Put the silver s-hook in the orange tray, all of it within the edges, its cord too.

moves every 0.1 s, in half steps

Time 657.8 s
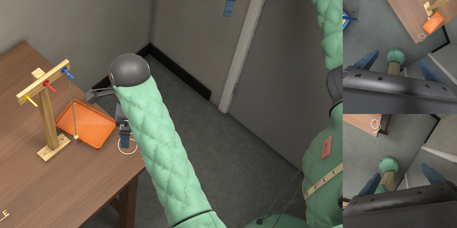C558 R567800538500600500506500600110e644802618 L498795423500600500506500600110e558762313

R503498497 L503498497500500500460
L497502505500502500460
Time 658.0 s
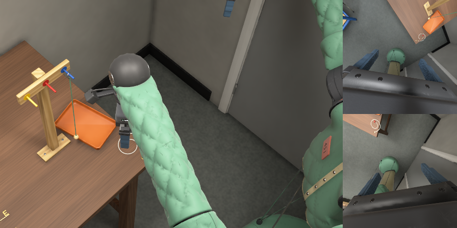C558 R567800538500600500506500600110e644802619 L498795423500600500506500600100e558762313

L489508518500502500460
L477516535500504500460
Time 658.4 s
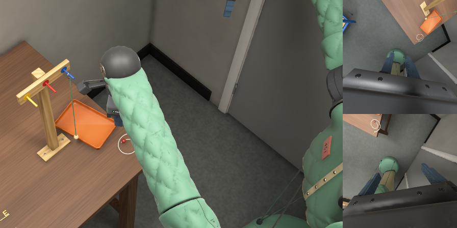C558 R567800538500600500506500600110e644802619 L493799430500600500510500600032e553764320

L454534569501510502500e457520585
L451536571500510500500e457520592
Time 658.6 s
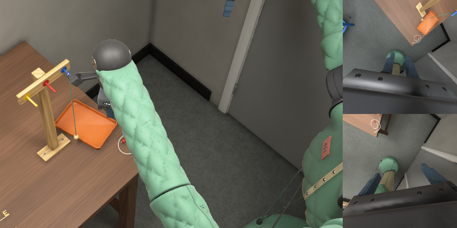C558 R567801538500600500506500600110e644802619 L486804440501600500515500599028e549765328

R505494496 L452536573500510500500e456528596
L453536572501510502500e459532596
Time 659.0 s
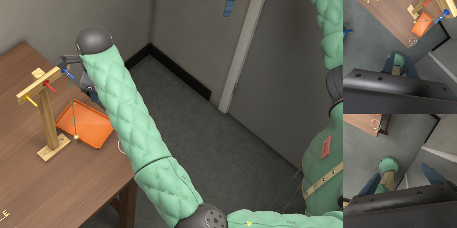C558 R567800538500600500506500600110e644802618 L475812457501600500523500597028e542770346

L449536573500510503500
L452536573500510503500
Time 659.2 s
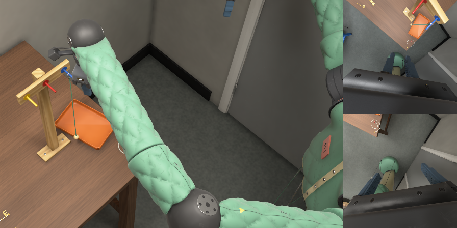C558 R567800538500600500506500600110e644802618 L469816465501600500526500597028e539773355

L450536574501510502500
L450536574501510502500
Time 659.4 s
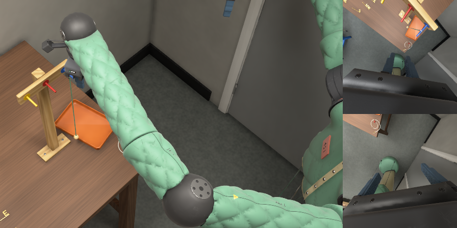C558 R567800538500600500506500600110e644802618 L465820471501600500529500596028e537777366

L452540573501512502500
L457538563500510503500
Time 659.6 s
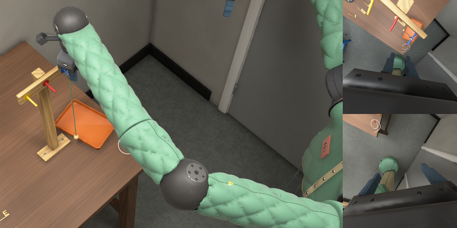C558 R567800538500600500506500600110e644802618 L460824479501600500533500594028e535781377

L463536552500508503500
L474528538501506502500
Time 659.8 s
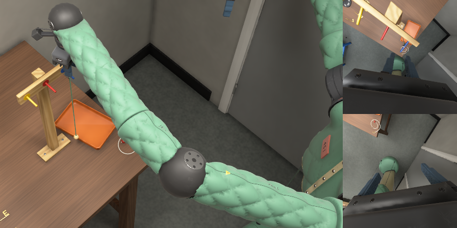C558 R567800538500600500506500600110e644802618 L454829487501600500536500593028e535785386

L484524521501506502500
L492512509
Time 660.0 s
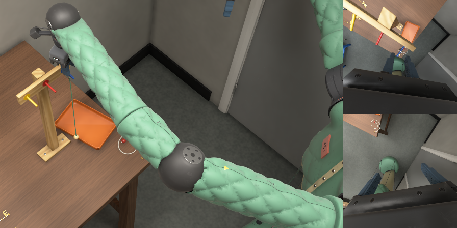C558 R567800538500600500506500600110e644802618 L453832489500600500538500592028e535788390

L498504501
hold
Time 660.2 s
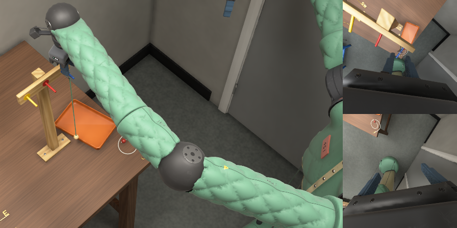C558 R567800538500600500506500600110e644802618 L452832490500600500538500592028e535788391

hold
hold
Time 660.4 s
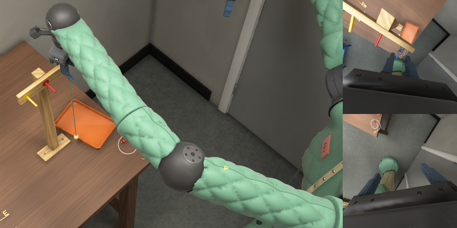C558 R567800538500600500506500600110e644802618 L452832490500600500538500592028e535788392

hold
hold
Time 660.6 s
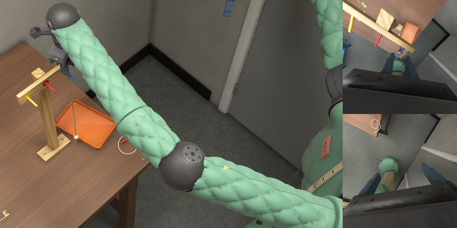C558 R567800538500600500506500600110e644802618 L452832490500600500538500592028e535788392

L505494493
L506494492
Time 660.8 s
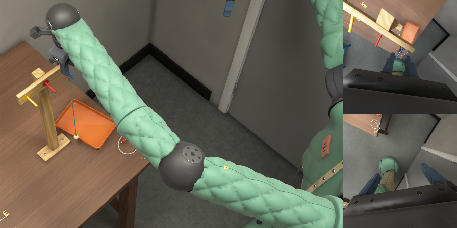C558 R567800538500600500506500600110e644802618 L453832489500600500538500592028e535788391

hold
hold
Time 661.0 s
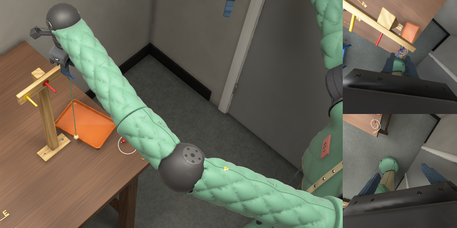C558 R567800538500600500506500600110e644802618 L453832489500600500538500592028e535788391

hold
L502512499500502500500
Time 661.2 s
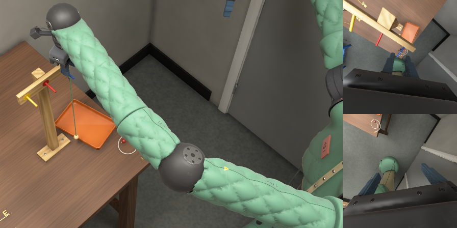C558 R567800538500600500506500600110e644802618 L453832489500600500538500592028e535788391

L498528501500504500500e498526538
L498540501500506500500
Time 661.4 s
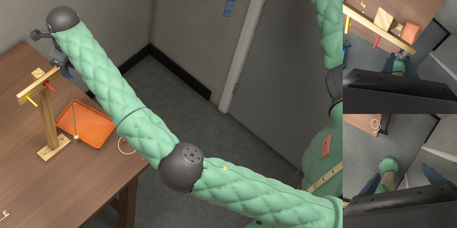C558 R567800538500600500506500600110e644802618 L452836490500600500540500592028e534789391

L500536500500506500500
L502528496500504500500
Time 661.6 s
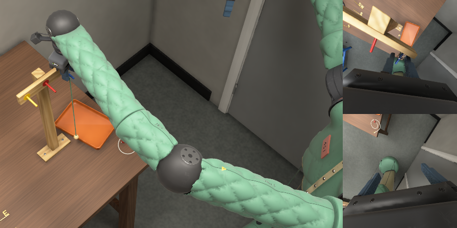C558 R567800538500600500506500600110e644802618 L452841490500600500542500591028e534791391

L503516495
L505506496
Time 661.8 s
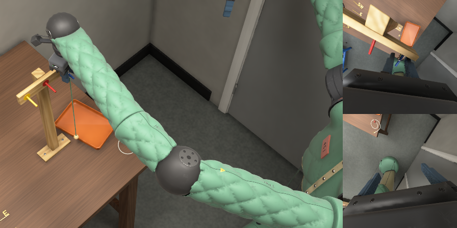C558 R567800538500600500506500600110e644802618 L452842490500600500542500591028e533792391

hold
hold
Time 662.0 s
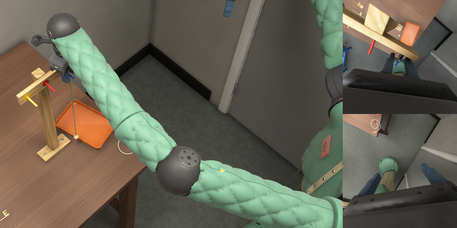C558 R567800538500600500506500600110e644802618 L452842490500600500542500591028e533792391

L503496497500500500497
hold
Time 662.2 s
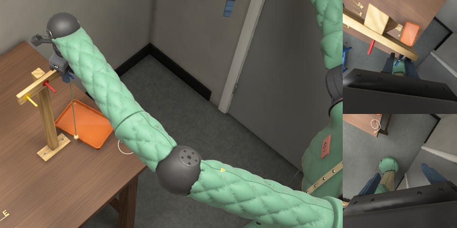C558 R567800538500600500506500600110e644802618 L452842490500600500542500591026e533792391

hold
L502498496500500500497
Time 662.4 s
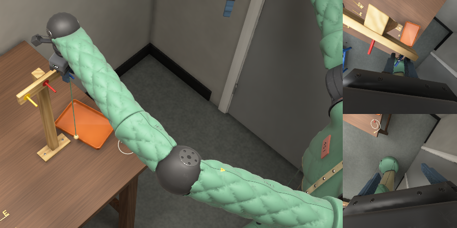C558 R567800538500600500506500600110e644802618 L452842490500600500542500591022e533792391

hold
L505496496500500500497
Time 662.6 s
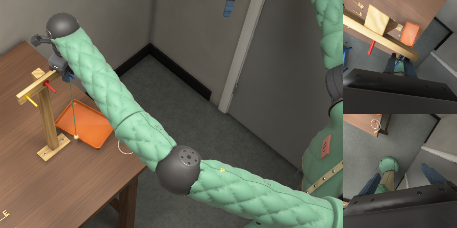C558 R567800538500600500506500600110e644802618 L452842490500600500542500591019e533792391

hold
L503496497501500502497
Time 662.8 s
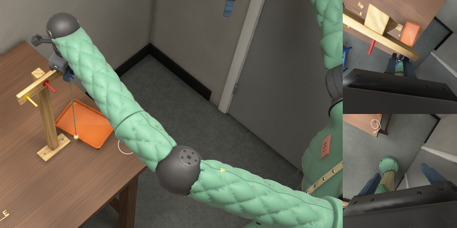C558 R567800538500600500506500600110e644802618 L452842490500600500542500591017e533792391

hold
L505498496500500500497
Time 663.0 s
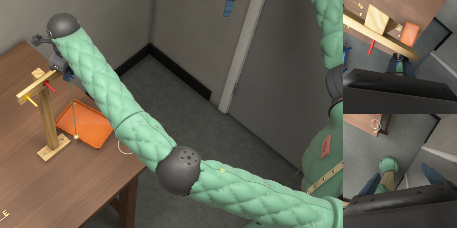C558 R567800538500600500506500600110e644802618 L452842490500600500542500591016e533792391

L505498496
L503498497500500500497
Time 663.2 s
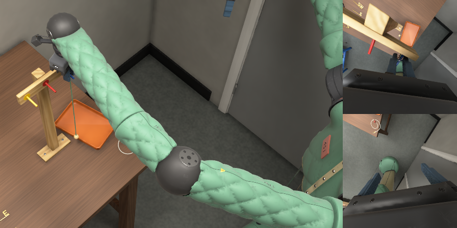C558 R567800538500600500506500600110e644802618 L452842490500600500542500591016e533792391

hold
hold
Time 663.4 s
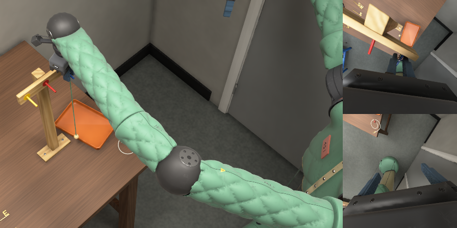C558 R567800538500600500506500600110e644802618 L452842490500600500542500591016e533792391

L506494495
L508492493
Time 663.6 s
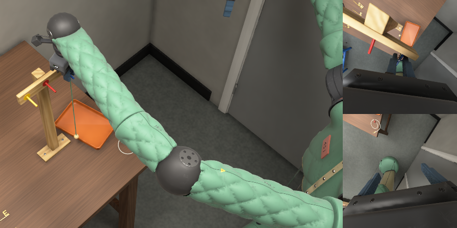C558 R567800538500600500506500600110e644802618 L452842490500600500542500591016e533792391

L511492488
L515494484
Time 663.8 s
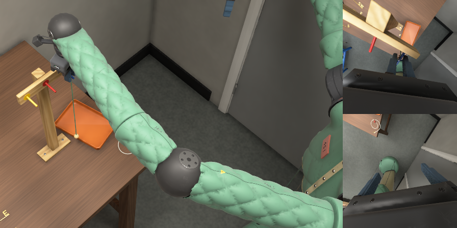C558 R567800538500600500506500600110e644802618 L453842489500600500542500591016e533792389

L520494480
L524496479
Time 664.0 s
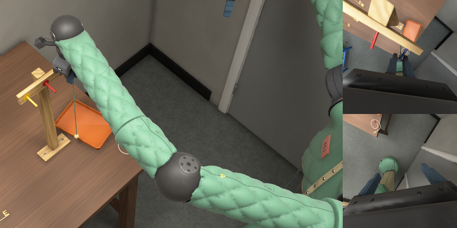C558 R567800538500600500506500600110e644802618 L455842487500600500542500591016e533791386

L526496475
L527496479
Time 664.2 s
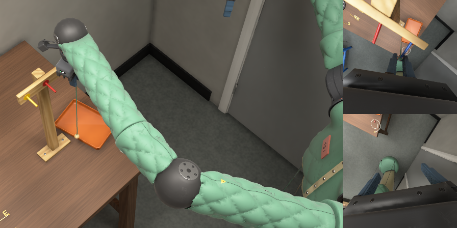C558 R567800538500600500506500600110e644802618 L458842485500600500542500591016e533790381

L525496489500498500500
L524498503500494503500
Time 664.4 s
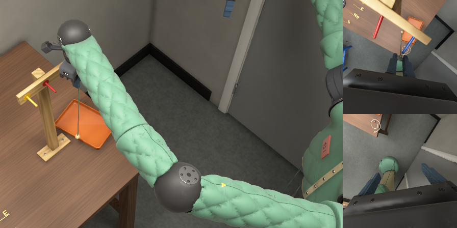C558 R567800538500600500506500600110e644802618 L460842484500600500541500591016e533789379

L521498521498488504500
L519496534500484506500
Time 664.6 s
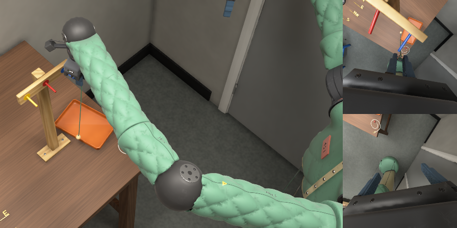C558 R567800538500600500506500600110e644802618 L462842487498600499537502593016e533788379

L514496544499482508500
R503496497 L509496545499480508500
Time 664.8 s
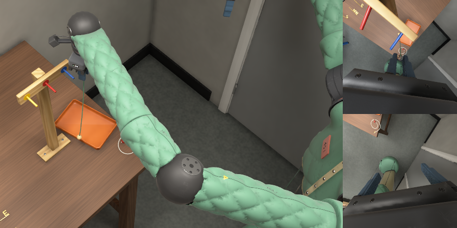C558 R567800538500600500506500600110e644802618 L463842492495600498530503595016e534787383

L506496547499478508500
L502496548501478510500
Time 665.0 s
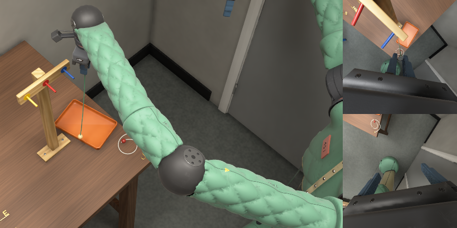C558 R567800538500600500506500600110e644802618 L463842498492600498522504598016e535787388

L499496548501480510500e514508580
L498496547501482510500
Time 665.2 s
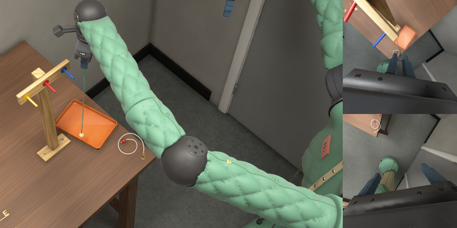C558 R567800538500600500506500600110e644802618 L463842502489599497516504599016e536786394

L500496540501488507500
L501498528501492504500
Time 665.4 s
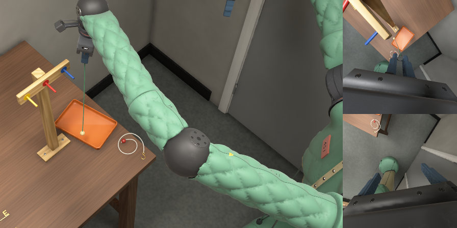C558 R567800538500600500506500600110e644802618 L462841508487599497510505599016e537786399

L500498513
hold
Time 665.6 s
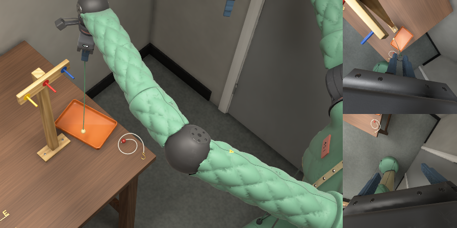C558 R567800538500600500506500600110e644802618 L462842509486599497509505599016e538786402

hold
R503496495
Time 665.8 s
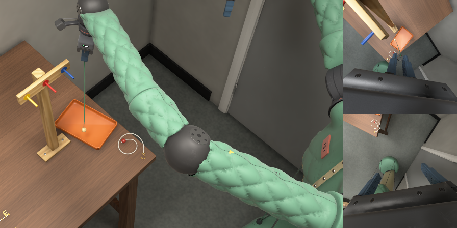C558 R567800538500600500506500600110e644802618 L462842509486599497509505599016e538786401

hold
hold
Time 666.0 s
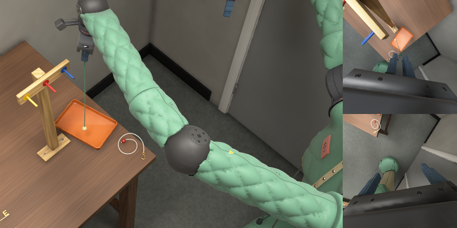C558 R567800538500600500506500600110e644802618 L462842509486599497509505599016e538786401

hold
hold
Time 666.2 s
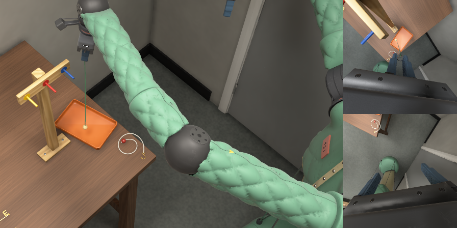C558 R567800538500600500506500600110e644802618 L462842509486599497509505599016e538786402

hold
hold
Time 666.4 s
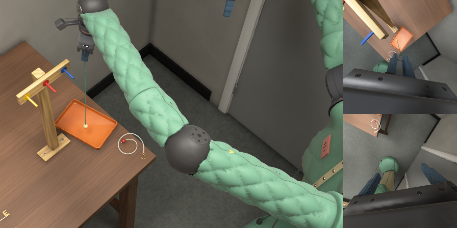C558 R567800538500600500506500600110e644802618 L462842509486599497509505599016e538786402

hold
hold
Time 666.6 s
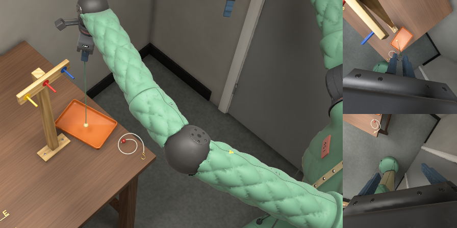C558 R567800538500600500506500600110e644802618 L462842509486599497509505599016e538786401

hold
hold
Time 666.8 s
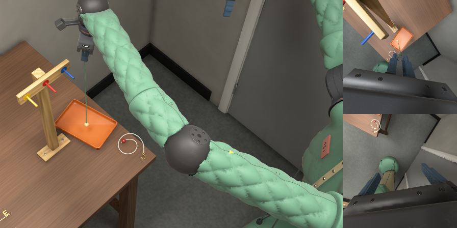C558 R567800538500600500506500600110e644802618 L462842509486599497509505599016e538786401

hold
hold
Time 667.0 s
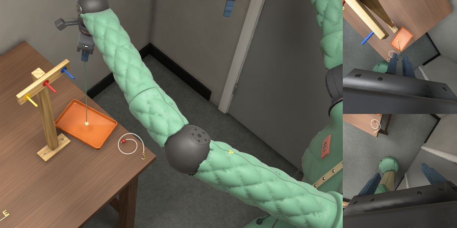C558 R567800538500600500506500600110e644802618 L462842509486599497509505599016e538786402

hold
hold
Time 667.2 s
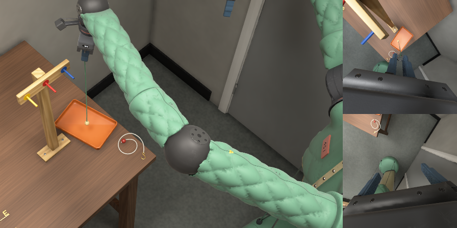C558 R567800538500600500506500600110e644802618 L462842509486599497509505599016e538786401

hold
hold
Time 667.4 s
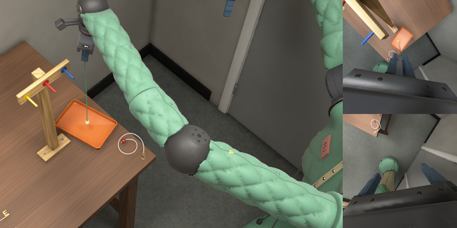C558 R567800538500600500506500600110e644802618 L462842509486599497509505599016e538786401

hold
hold
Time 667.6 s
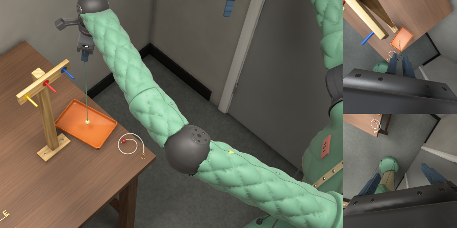C558 R567800538500600500506500600110e644802618 L462842509486599497509505599016e538786401

hold
hold
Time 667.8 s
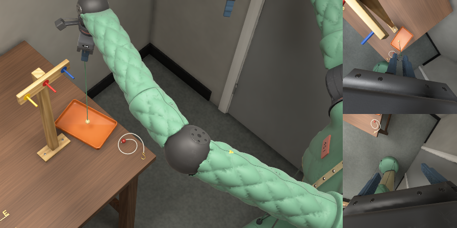C558 R567800538500600500506500600110e644802618 L462842509486599497509505599016e538786401

hold
hold
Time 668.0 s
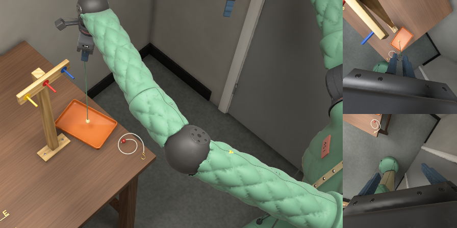C558 R567800538500600500506500600110e644802618 L462842509486599497509505599016e538786401

hold
hold
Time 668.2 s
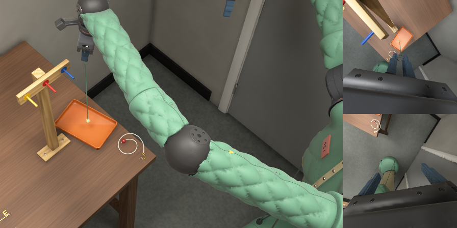C558 R567800538500600500506500600110e644802618 L462842509486599497509505599016e538786401

hold
hold
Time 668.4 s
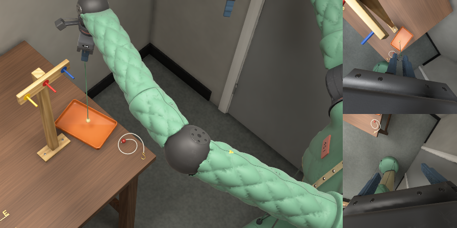C558 R567800538500600500506500600110e644802618 L462842509486599497509505599016e538786401

hold
hold
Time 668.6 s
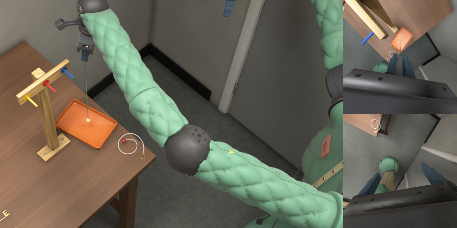C558 R567800538500600500506500600110e644802618 L462842509486599497509505599016e538786401

hold
hold
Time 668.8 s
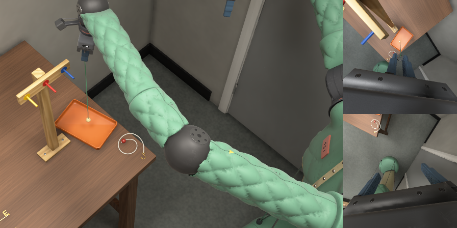C558 R567800538500600500506500600110e644802618 L462842509486599497509505599016e538786401

hold
hold
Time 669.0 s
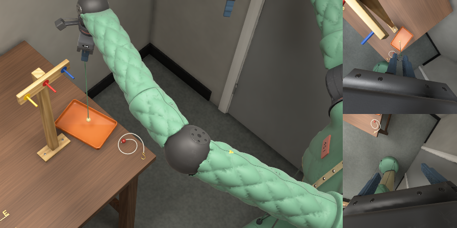C558 R567800538500600500506500600110e644802618 L462842509486599497509505599016e538786401

hold
hold
hold
